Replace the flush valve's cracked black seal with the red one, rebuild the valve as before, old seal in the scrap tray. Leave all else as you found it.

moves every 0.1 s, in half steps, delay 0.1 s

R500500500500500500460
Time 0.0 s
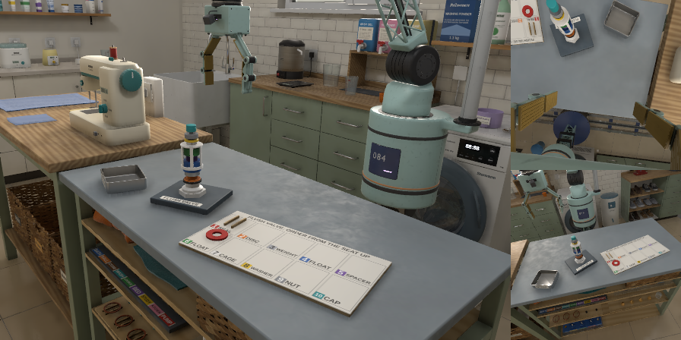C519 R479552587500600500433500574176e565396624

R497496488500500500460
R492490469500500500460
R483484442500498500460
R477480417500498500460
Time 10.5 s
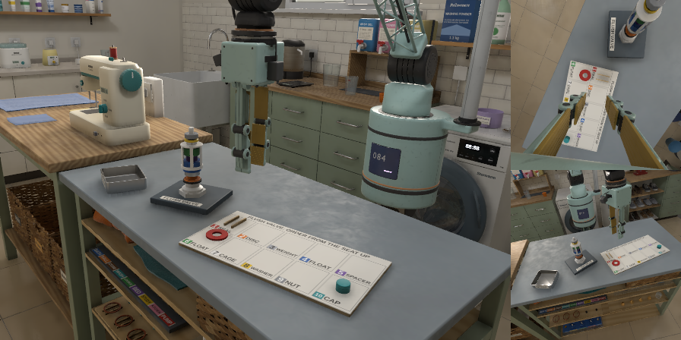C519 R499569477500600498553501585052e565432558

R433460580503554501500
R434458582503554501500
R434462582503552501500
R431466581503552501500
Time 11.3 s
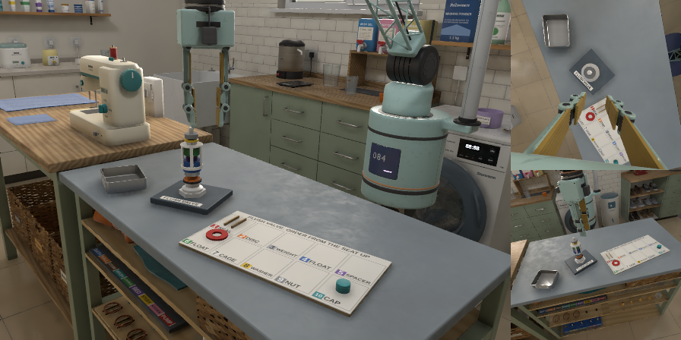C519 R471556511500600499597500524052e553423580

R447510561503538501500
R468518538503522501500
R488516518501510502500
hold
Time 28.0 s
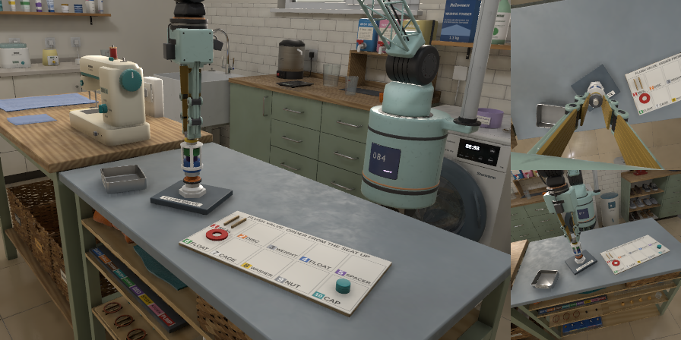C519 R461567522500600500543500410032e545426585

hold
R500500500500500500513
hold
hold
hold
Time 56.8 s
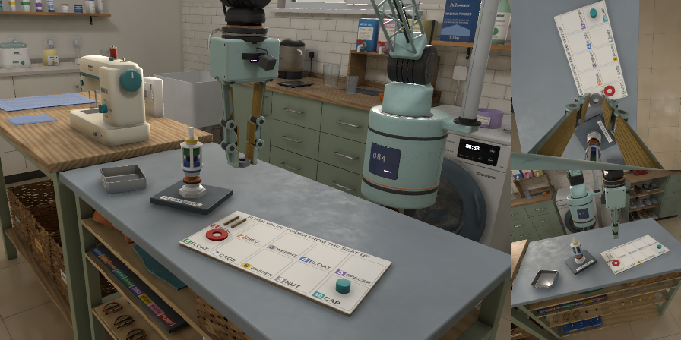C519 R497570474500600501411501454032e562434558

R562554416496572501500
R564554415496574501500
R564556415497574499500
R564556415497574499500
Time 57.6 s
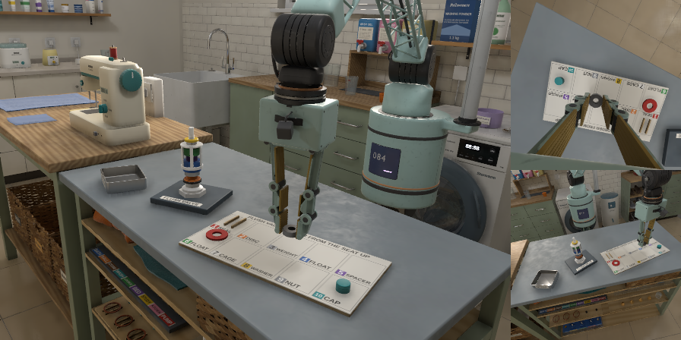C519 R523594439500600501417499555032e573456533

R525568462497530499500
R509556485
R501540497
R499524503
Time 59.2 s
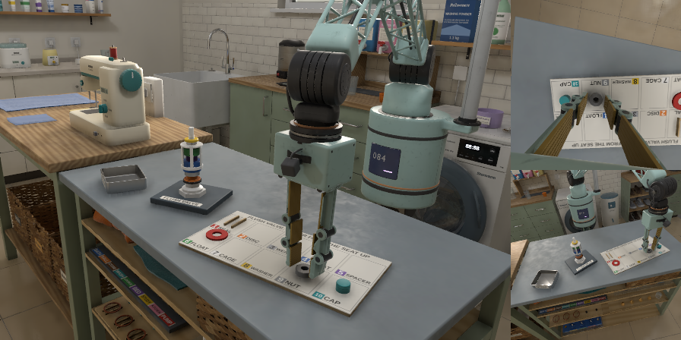C519 R528604432500600500429500571047e575466525

R456432560
R442438576
R438446581
R436450585
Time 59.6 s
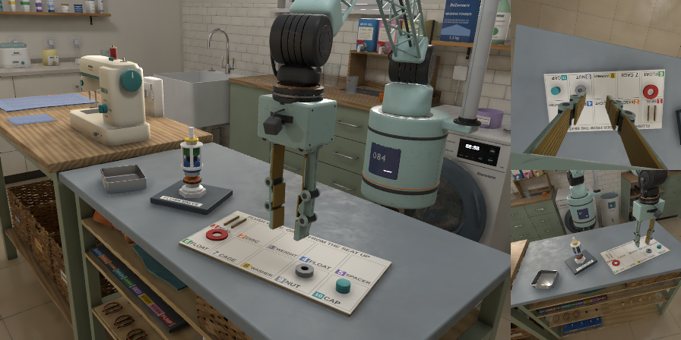C519 R518591445499600499429500571052e572453535

R437448587
R436448585
R436448585
R436448585
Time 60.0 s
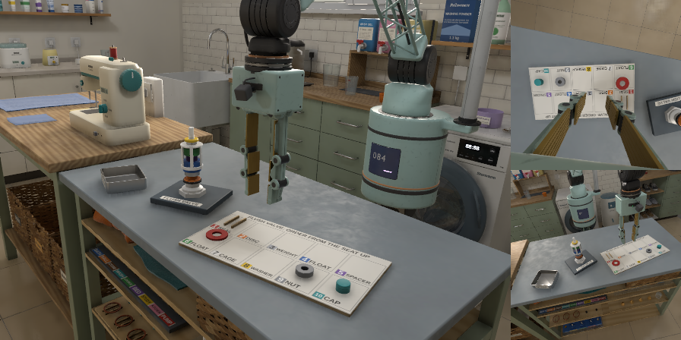C519 R506580462500600498429501571052e567441547

R436448585
R436448585
R436450585
R436448585
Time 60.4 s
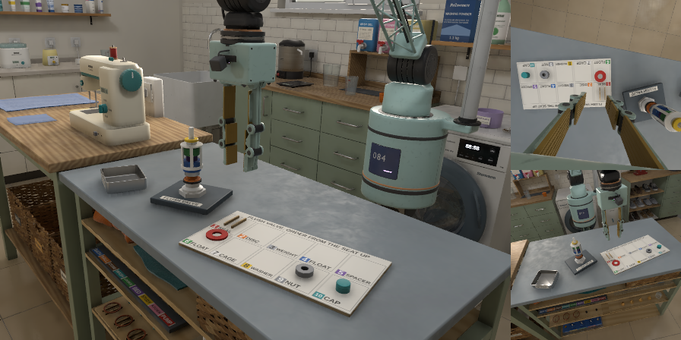C519 R493570480500600499429501571052e562432560

R436450585
R436452585
R433458587
R431470588
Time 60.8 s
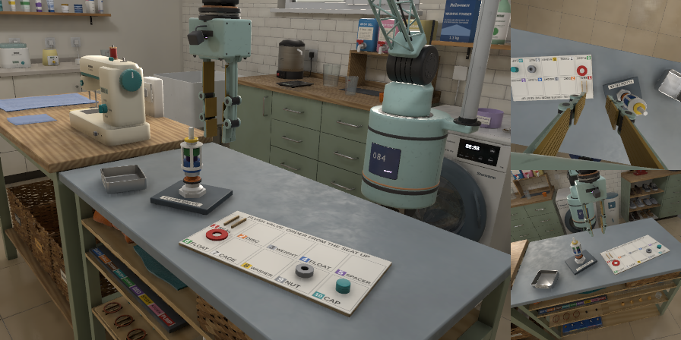C519 R480559497500600499429501571052e557426572

R432480593
R432492593
R438504581
R456514557
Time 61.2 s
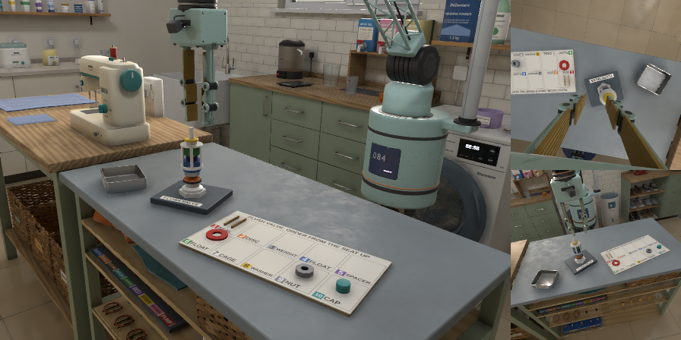C519 R466556516500600499429501571052e551423583

R476518533
R490512514
hold
hold
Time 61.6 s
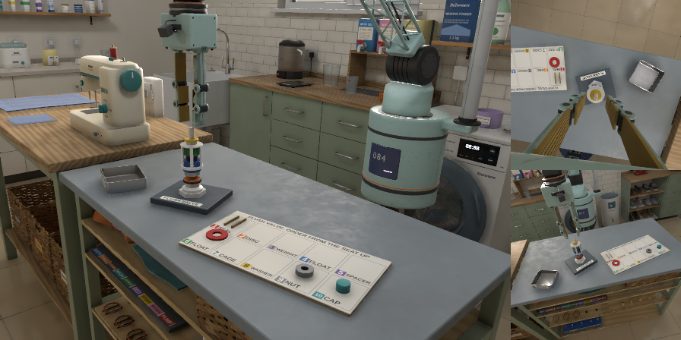C519 R461558523500600499429501571052e547423587

hold
hold
R501516497
R501534497
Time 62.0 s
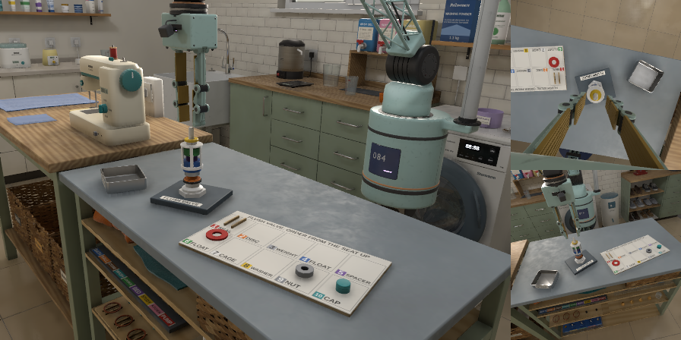C519 R461558523500600500429500571052e547423586

R499546498
R500542500
R501532502
R500524500
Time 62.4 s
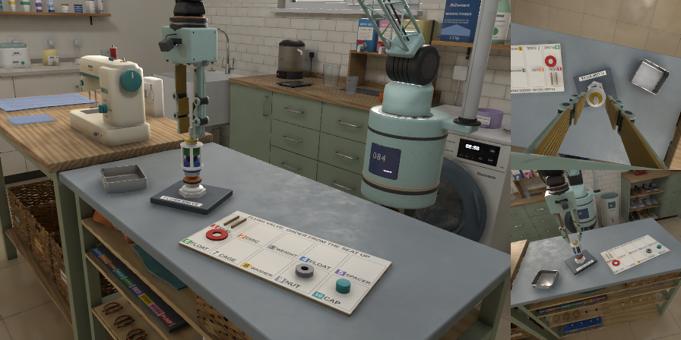C519 R461567522500600500429500571052e545427585

hold
R500502500
R500500500500500500471
R500500500
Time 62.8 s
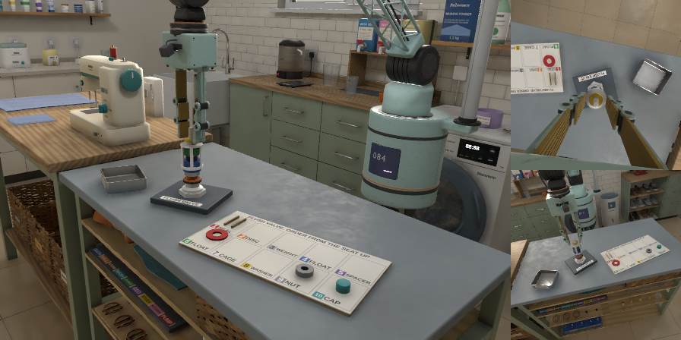C519 R461569522500600500429500571052e544428584

hold
hold
hold
hold
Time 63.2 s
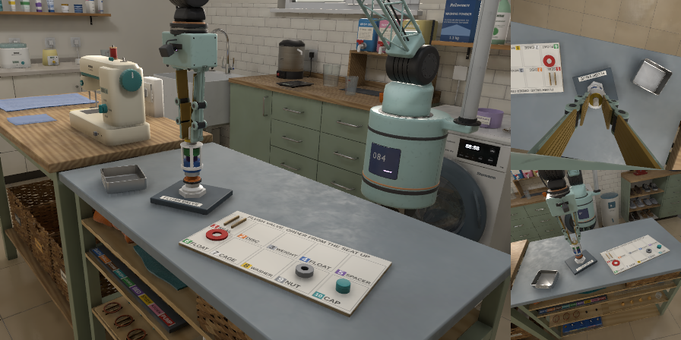C519 R461569522500600500429500571032e544428584

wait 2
R500478500
R500456500
R502434499
R502432496
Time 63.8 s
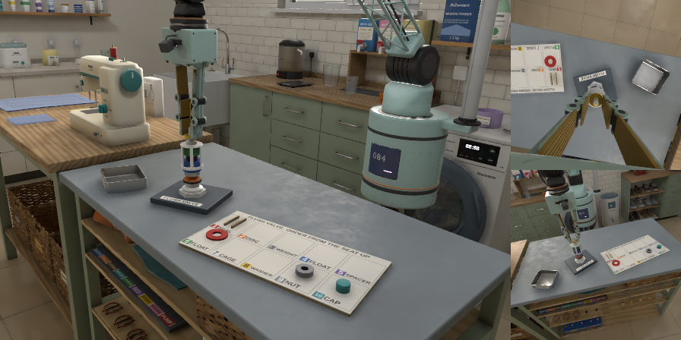C519 R461565522500600500429500571032e545426585

R511434483
R521444467
R539470439
R552496418
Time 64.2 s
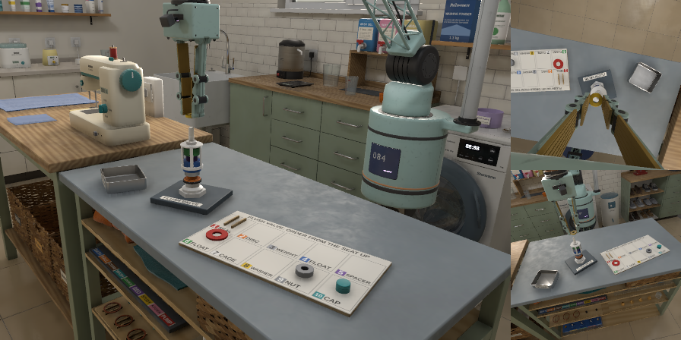C519 R463552519500600500429500571032e550422586

R559522408
R559540411
R554550414
R552558418
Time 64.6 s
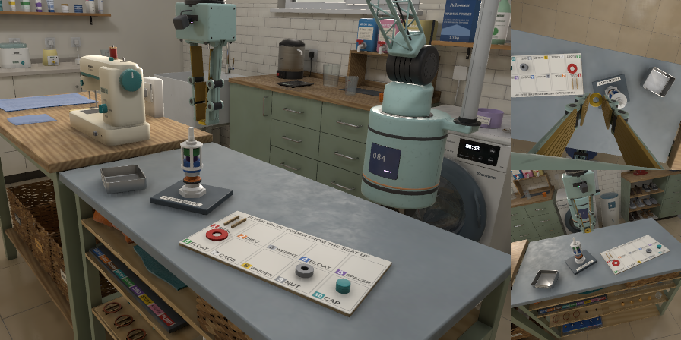C519 R474554502499600501429499571032e555425575

R553560420
R553562420
R553560420
R552562418
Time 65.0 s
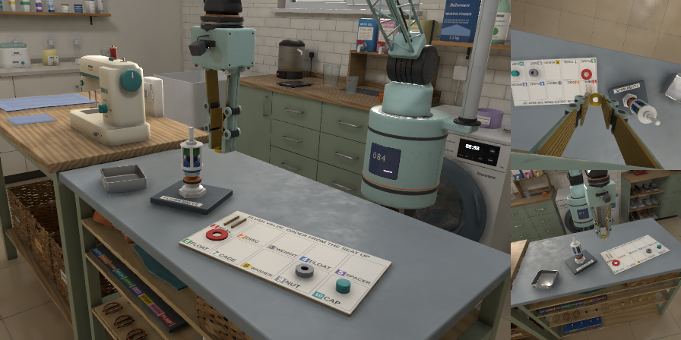C519 R485566485500600501429499571032e557432563

R552560418
R550560419
R551560421
R551560421
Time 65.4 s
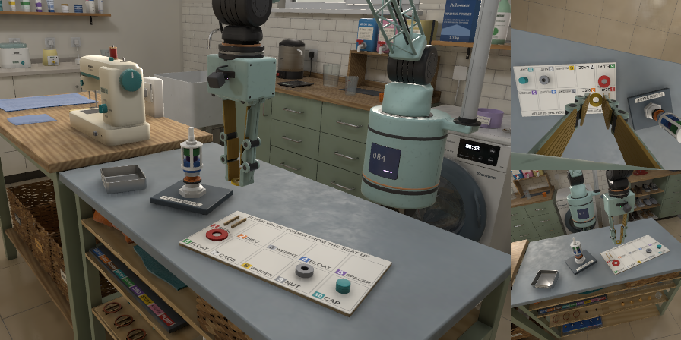C519 R496579468500600502429499571032e560442551

R551562421
R551562421
R545568427
R539576439
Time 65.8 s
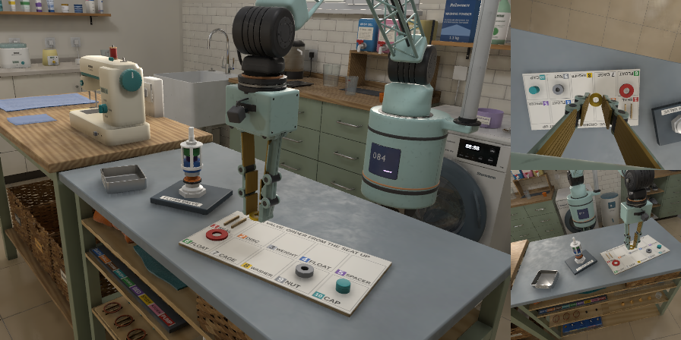C519 R506591452500600502429499571032e564454539

R525572462
R511558483
R501540497
R498528501
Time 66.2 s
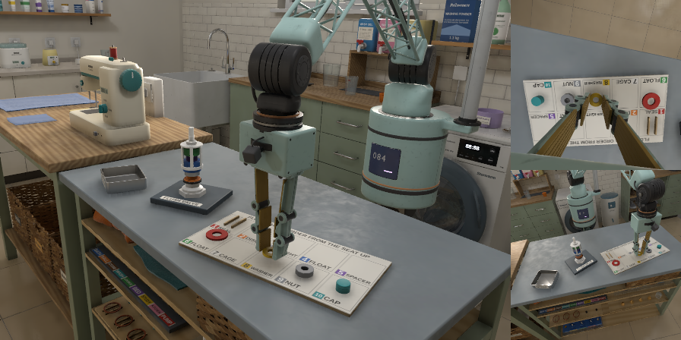C519 R512605443500600501429499571032e566465531

R498514501
hold
hold
R500500500500500500513
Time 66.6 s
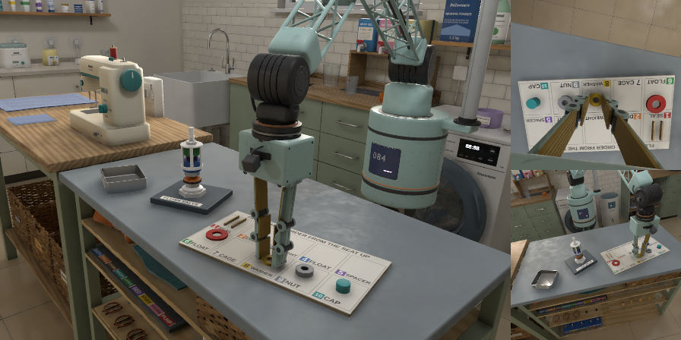C519 R512609443500600500429500571032e565466531

hold
hold
hold
hold
hold
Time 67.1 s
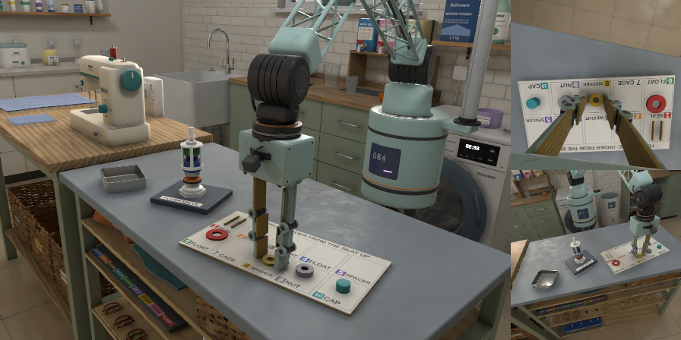C519 R512609443500600500429500571045e565466531

R500496500
R500478500
R498454504500500500529
R485432524
R470424546
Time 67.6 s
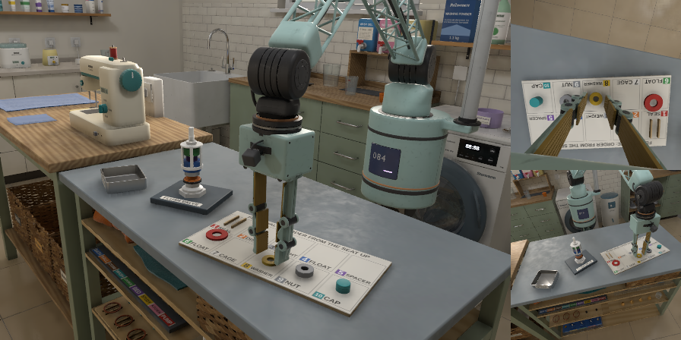C519 R512604443500600500429500571045e566464532

R457426566
R451434575
R447440583
R447440583
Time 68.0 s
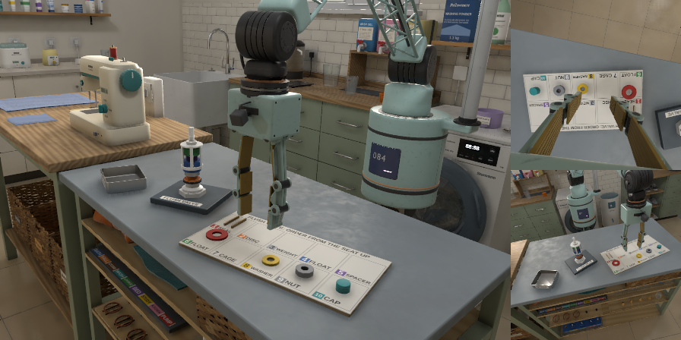C519 R504590455499600499429500571074e564450542

R447440580
R447440580
R447440583
R447440583
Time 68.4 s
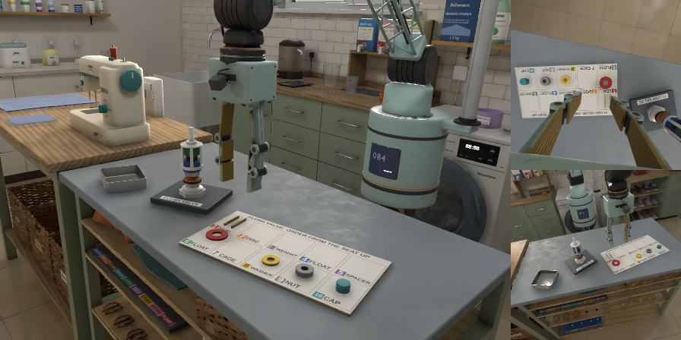C519 R494577472500600499429501571074e560439555

R446440581
R448442582
R445442584
R445448584
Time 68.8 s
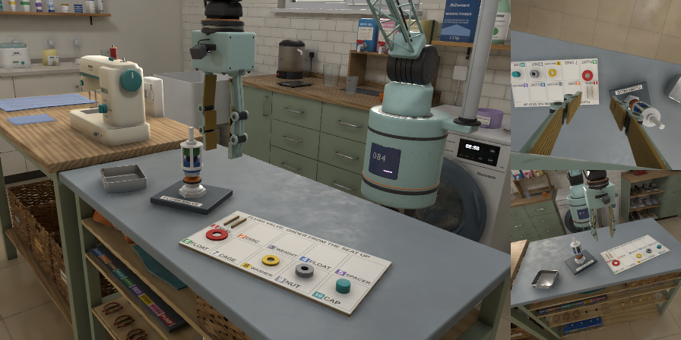C519 R483565489500600499429501571074e556430567

R443462588
R441476592
R439486593
R441494589
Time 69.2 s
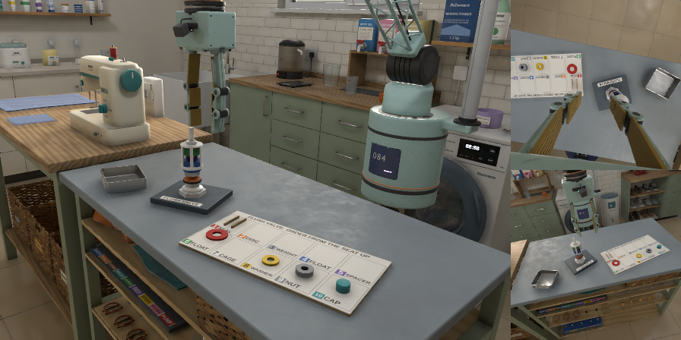C519 R471557507500600499429501571074e552424579

R455510570
R472520545
R489516519
R496506505
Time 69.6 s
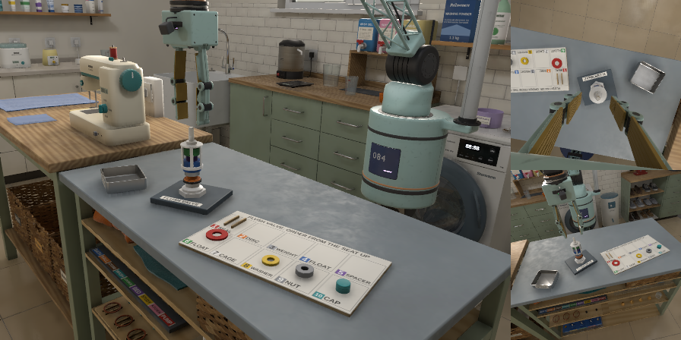C519 R462558522501600499429501571074e547423587

hold
hold
hold
hold
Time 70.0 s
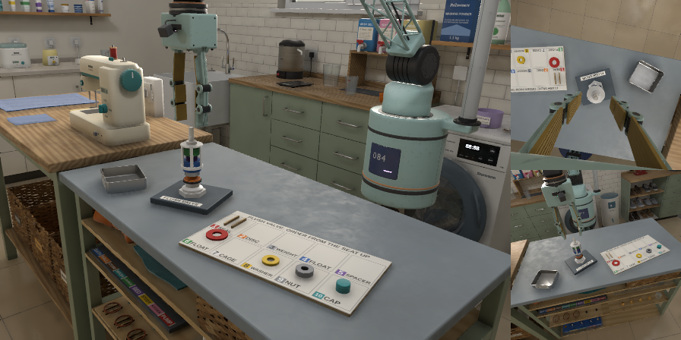C519 R461558522500600500429500571074e547424586

R500526500
R500554500
R500578500
R500576500
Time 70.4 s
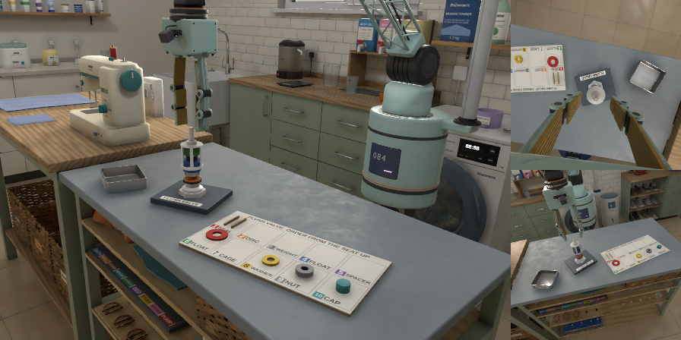C519 R461563522500600500429500571074e546426585

R501560502
R500538500
R500514500
hold
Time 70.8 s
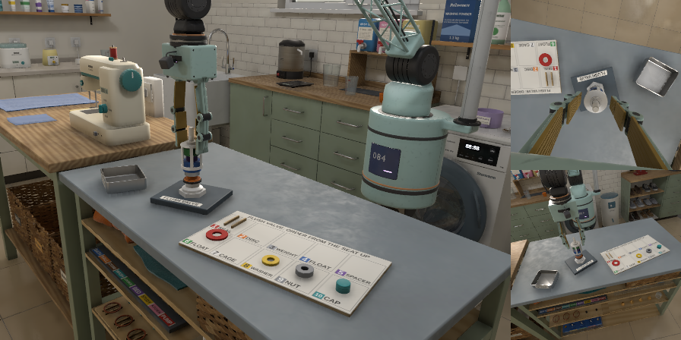C519 R461576522500600500429500571074e542431583

hold
R500500500500500500474
R500500500
hold
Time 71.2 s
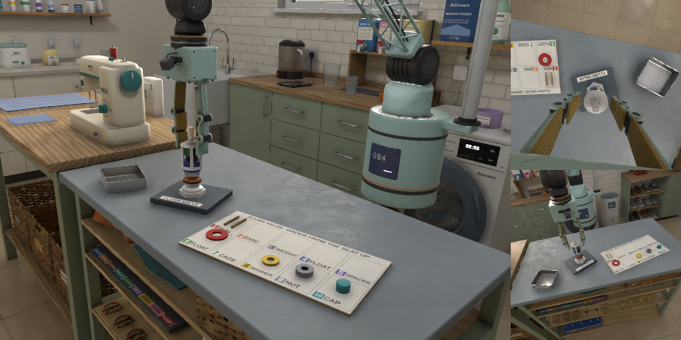C519 R461576522500600500429500571074e542431583

hold
hold
hold
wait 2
R500478500
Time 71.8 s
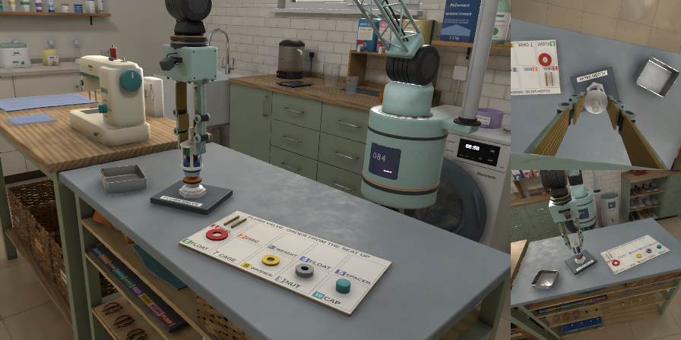C519 R461577522500600500429500571054e542431583

R500456500
R502434499
R500430500
R500428500
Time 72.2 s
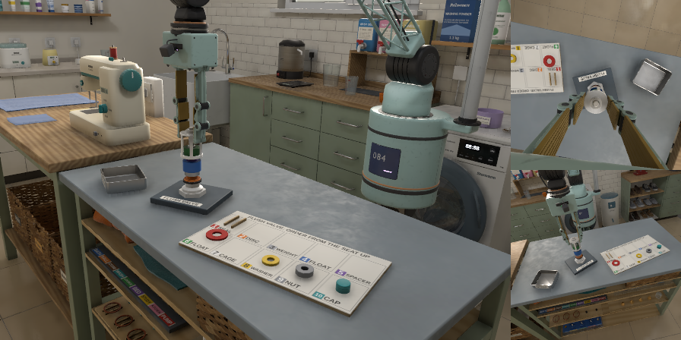C519 R461567522499600500429500571054e545427584

R500428500
R500428500
R501428497
R506434484
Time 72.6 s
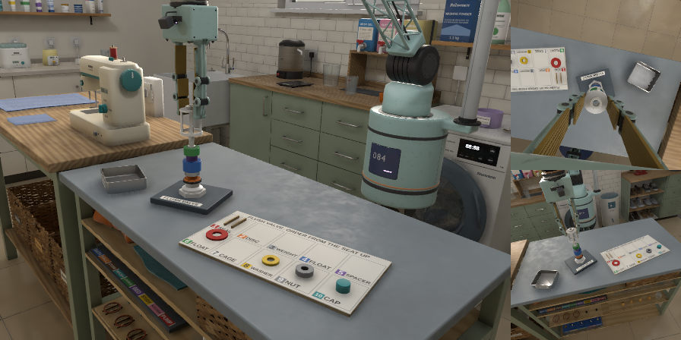C519 R461552522499600500429500571054e548422587

R516442466
R533468438
R544494414
R548524402
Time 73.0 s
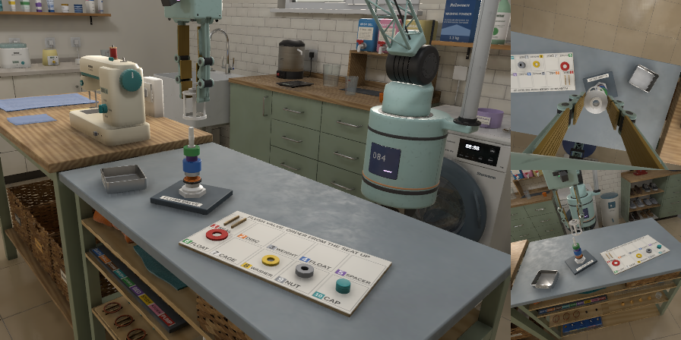C519 R466542514500600500429500571054e552420586

R547542404
R544556411
R542564415
R542568418
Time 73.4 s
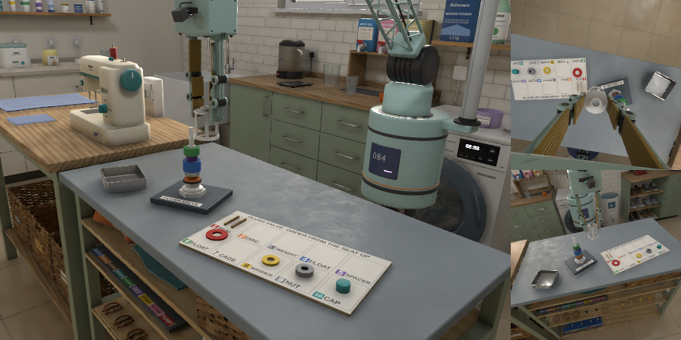C519 R475551494500600502429499571054e555427573

R542568418
R542566418
R541566416
R540568419
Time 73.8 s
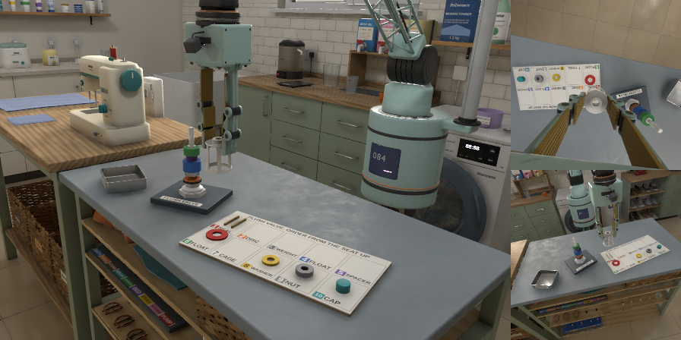C519 R484564477500600501429499571054e556436561

R542568418
R542568418
R540568419
R535574426
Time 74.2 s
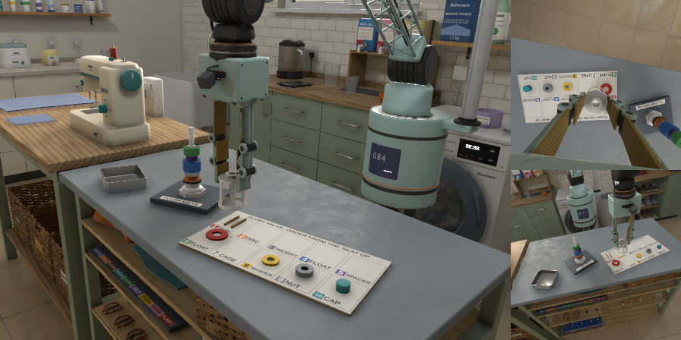C519 R492578460500600502429499571054e558448548

R529580438
R518574462
R508560483
R501540497
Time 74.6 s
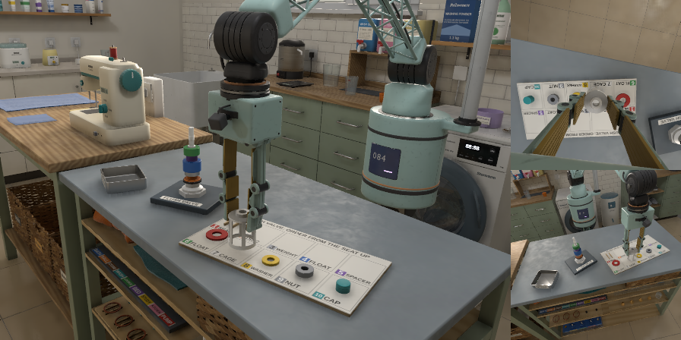C519 R497593449500600502429499571054e559461538

R498528501
R498512501
R500504500
hold
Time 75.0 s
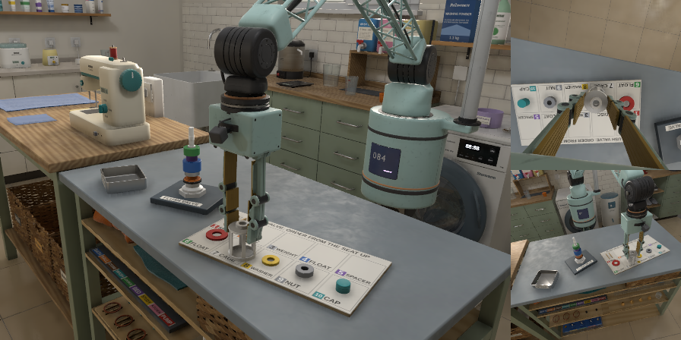C519 R497598449500600500429500571054e558463537

hold
R500500500500500500512
hold
hold
hold
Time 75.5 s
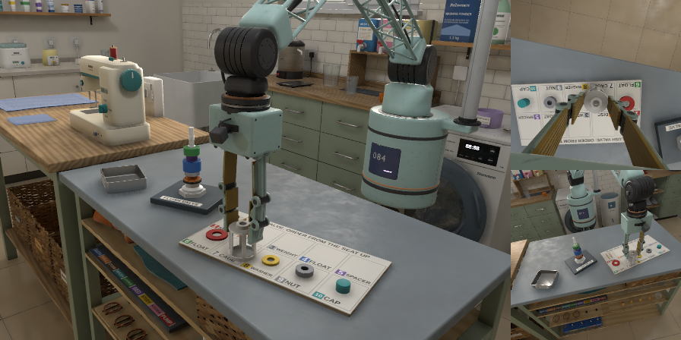C519 R497598449500600500429500571066e558463537

R498496501
R498478501
R499452503
R497422509
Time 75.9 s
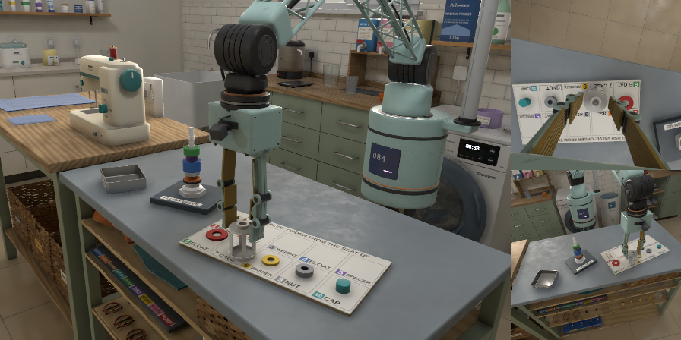C519 R497595449500600500429500571066e559463537

R490406521500500500491
R476412544
R466426568
R458444585
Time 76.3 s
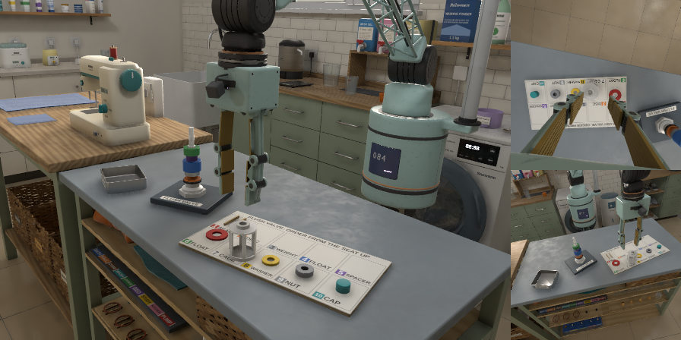C519 R494578456499600499429500571059e560452544

R455450592
R453456593
R452458591
R453456593
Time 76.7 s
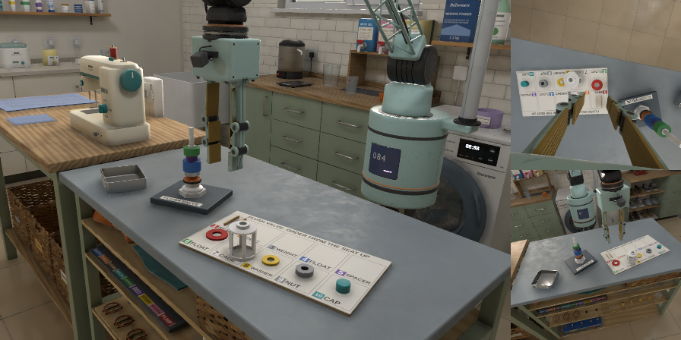C519 R485568474500600499429501571057e557439557

R453456593
R453460596
R450464595
R451474597
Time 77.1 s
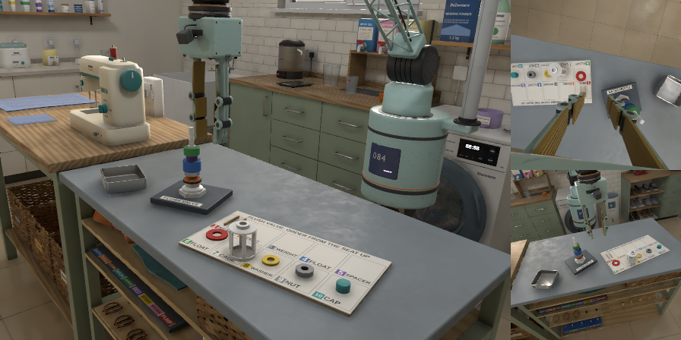C519 R475559494500600499429501571057e554430569

R449480598
R450492599
R453498593
R465510571
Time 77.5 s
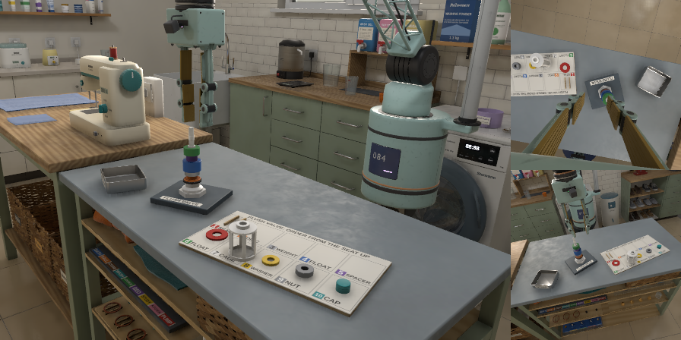C519 R465556514500600499429501571057e550424581

R476518544
R490516521
R497506507
hold
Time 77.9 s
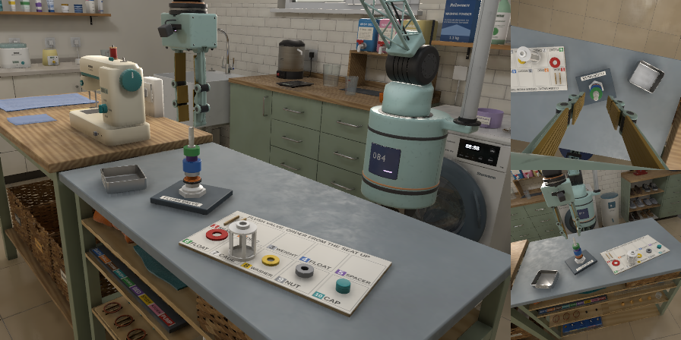C519 R461558523500600499429501571057e547423587

hold
R500518500
R500538500
R499562498
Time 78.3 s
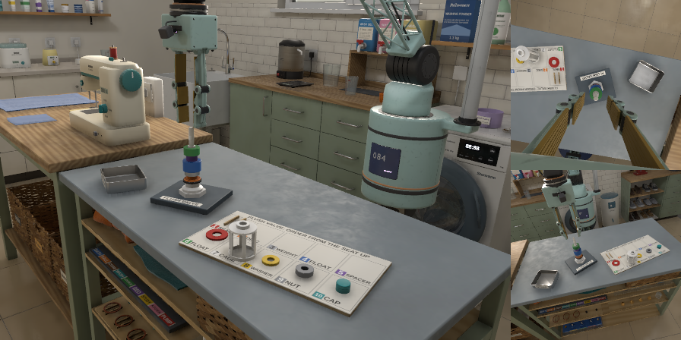C519 R461560523500600500429500571057e547424586

R499570498
R500564500
R501554502
R500534500
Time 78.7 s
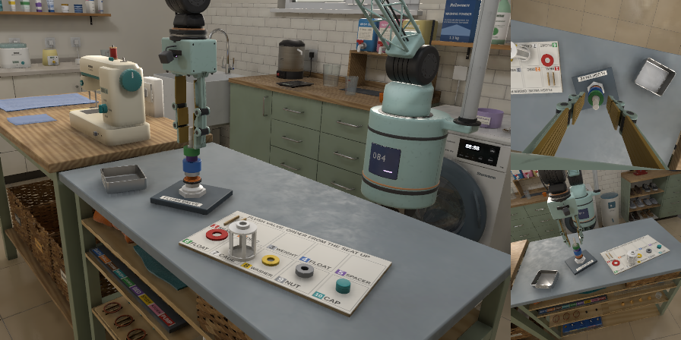C519 R461574522500600500429500571057e543429583

R500522500
R500512500500502500500
hold
hold
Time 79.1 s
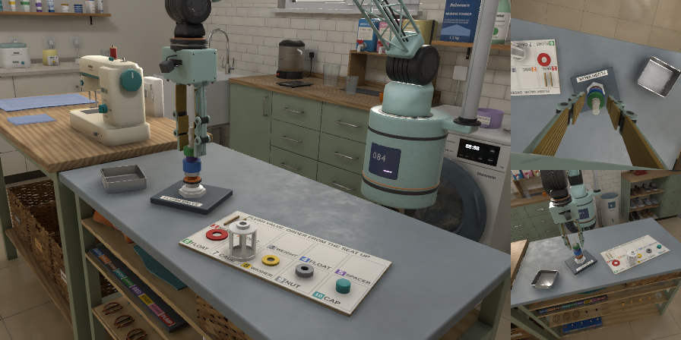C519 R461578522500600500430500571057e542431582

R500500500500500500473
hold
hold
hold
hold
